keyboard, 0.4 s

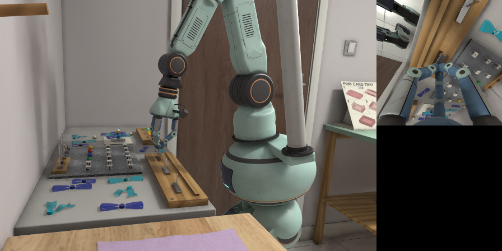R -82 247 943, -13 99 -7, -97 -15 -22, 0, tips 0 -7 146, 6 4 147, -8 5 146. Base. Camera 314, 1 19 98, 100 -4 0

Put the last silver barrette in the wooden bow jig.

> f13 w2 k2 l1
